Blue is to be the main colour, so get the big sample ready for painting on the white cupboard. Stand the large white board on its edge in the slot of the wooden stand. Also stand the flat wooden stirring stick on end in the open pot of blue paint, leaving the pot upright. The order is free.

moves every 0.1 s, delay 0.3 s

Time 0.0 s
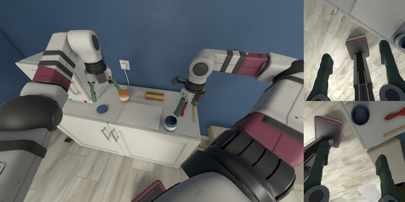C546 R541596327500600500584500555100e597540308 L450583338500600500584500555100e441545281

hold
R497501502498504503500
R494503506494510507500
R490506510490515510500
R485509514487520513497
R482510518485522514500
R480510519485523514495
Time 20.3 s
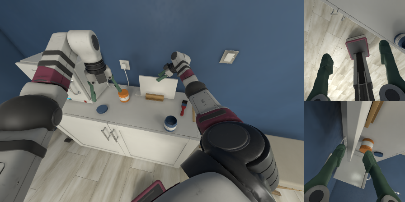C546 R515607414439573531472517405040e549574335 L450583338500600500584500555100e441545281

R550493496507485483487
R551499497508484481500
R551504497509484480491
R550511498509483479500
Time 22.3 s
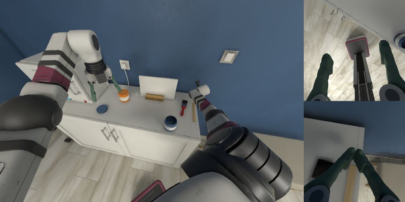C546 R592651408516577561596503472000e573598315 L450583338500600500584500555100e441545281

R500500500
hold
hold
R499504499
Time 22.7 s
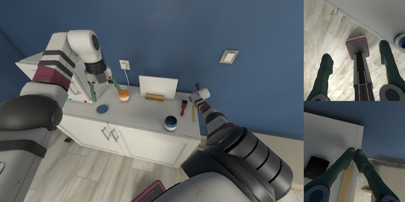C546 R593653407517575564597500475000e573600313 L450583338500600500584500555100e441545281

R499509499
R500511499
R500511499
R499511499
R499510498
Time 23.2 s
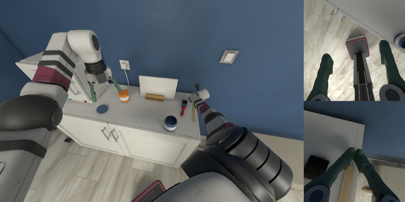C546 R593655407516576563597500475000e572600313 L450583338500600500584500555100e441545281

R499506494
R497502488
R495503479
R494503474
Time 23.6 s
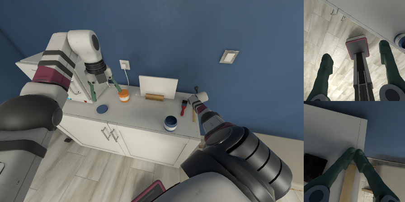C546 R593660407516575564597500475000e569601314 L450583338500600500584500555100e441545281

R494503472
R494503471
R494502471
R493502472
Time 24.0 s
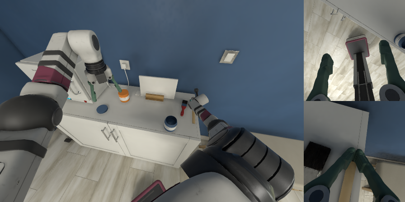C546 R591660400517575564597500475000e576605305 L450583338500600500584500555100e441545281

R493502472
R493502471
R493502471
R494502472
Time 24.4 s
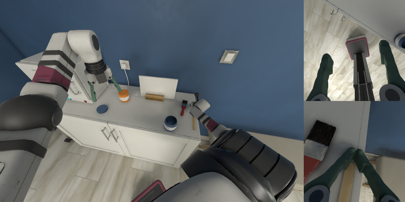C546 R588660388517575564597500475000e584608293 L450583338500600500584500555100e441545281

R494502472
R494502472
R494502473
R493502472
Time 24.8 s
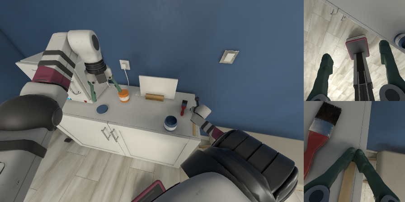C546 R585660377517575564597500475000e589609283 L450583338500600500584500555100e441545281

R493502471
R494502471
R495496478
R497488486
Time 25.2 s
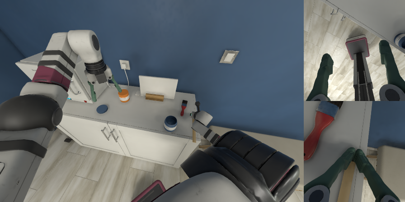C546 R582660365517575565597500475000e592609272 L450583338500600500584500555100e441545281

R498481491499498500500
R496479492500495499510
R491484489502486497507
R487492485505476496510
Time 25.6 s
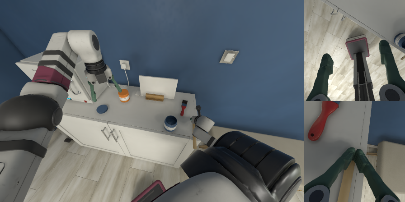C546 R580658356517575564597500475000e594608265 L450583338500600500584500555100e441545281

R485497482507471495500
R484499481508469494515
R485501481508469493500
R486502480509470493514
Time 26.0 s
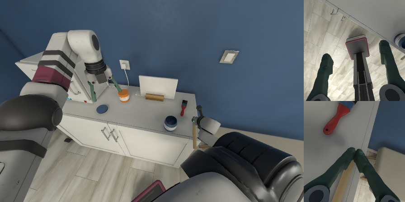C546 R576651351506572569600497495000e600602259 L450583338500600500584500555100e441545280

R488502479510470493500
R492501477511471493505
R496499478511475494500
R499498480511479494500
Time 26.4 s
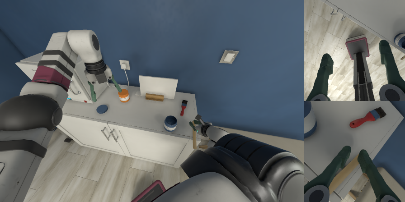C546 R570651343479564574591484539020e603596249 L450583338500600500584500555100e441545281

R502497483512481494506
R507494481516482493500
R512492476520480492507
R514493474523480491500
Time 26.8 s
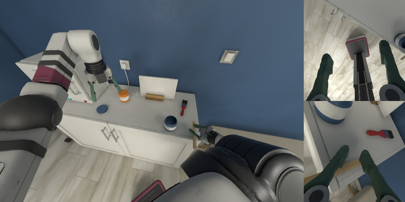C546 R567651333457556571567466566025e605591242 L450583338500600500584500555100e441545281

R516496474524481490504
R514501475526483489500
R512506476526484490500
R508510478526484490500
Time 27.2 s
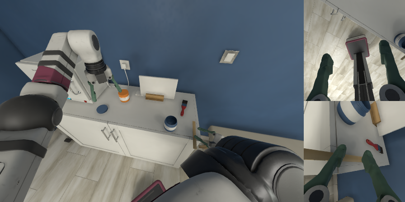C546 R572648323442541571541440569036e606587237 L450583338500600500584500555100e441545281

R504514480527485490500
R499518482527486490500
R494520484526486490500
R492517488522488492500
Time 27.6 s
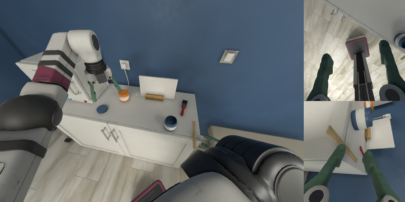C546 R578651313430524568514412546039e602593237 L450583338500600500584500555100e441545281

R493512492516491495500
R495506496508495497500
hold
hold
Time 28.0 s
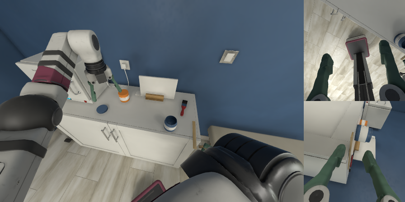C546 R577658305420510560495401510039e593606245 L450583338500600500584500555100e441545281

R500500500500499500500
hold
R500500501500500500500
hold
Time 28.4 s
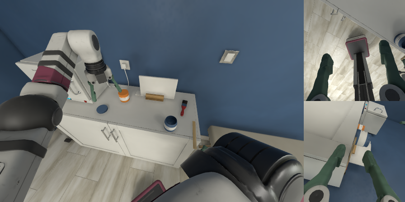C546 R576660304418508557492400503039e591609248 L450583338500600500584500555100e441545281

R494501504
R487501510500500500496
R484502513
R483502514500500500494
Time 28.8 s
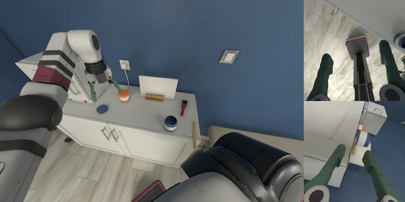C546 R576660304418508556492400502039e591609248 L450583338500600500584500555100e441545281

R483502513
R486502511
R492501507500501499500
R497500503
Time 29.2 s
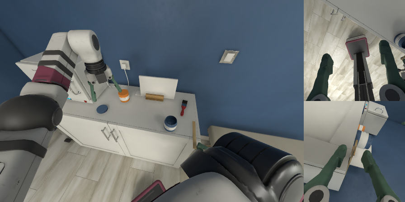C546 R569661310418508556492400502033e590610248 L450583338500600500584500555100e441545281

hold
R500500499500500500466
hold
R500500500
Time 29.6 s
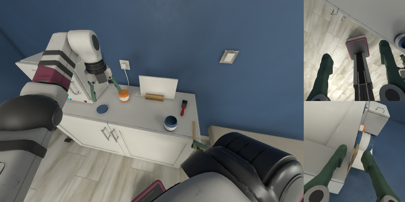C546 R565661313418509557491400502033e590611248 L450583338500600500584500555100e441545281

hold
hold
hold
hold
hold
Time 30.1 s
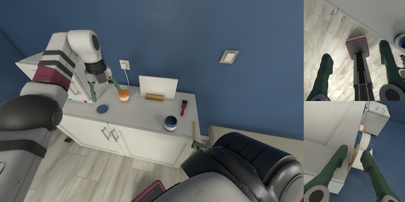C546 R565661313418509557491400502027e589611248 L450583338500600500584500555100e441545281

hold
hold
hold
hold
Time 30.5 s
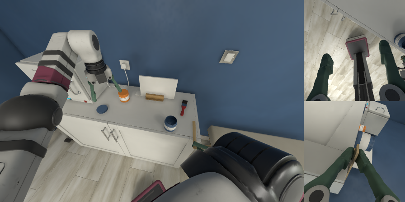C546 R565661313418509557491400502003e589611248 L450583338500600500584500555100e441545281

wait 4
R500500501
R500501501
hold
hold
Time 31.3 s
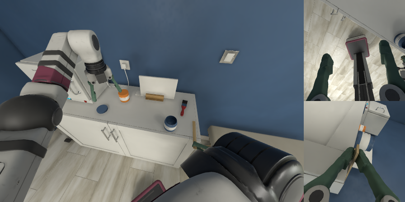C546 R565661313418508557491400502002e589611248 L450583338500600500584500555100e441545281

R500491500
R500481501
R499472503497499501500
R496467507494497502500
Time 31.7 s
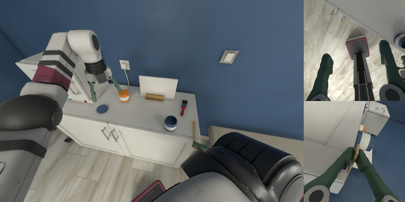C546 R565662313418508557491400502002e589611249 L450583338500600500584500555100e441545281

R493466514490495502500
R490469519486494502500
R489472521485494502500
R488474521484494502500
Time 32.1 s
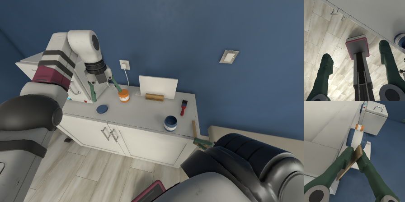C546 R564650315417511554492401507006e597602244 L450583338500600500584500555100e441545281

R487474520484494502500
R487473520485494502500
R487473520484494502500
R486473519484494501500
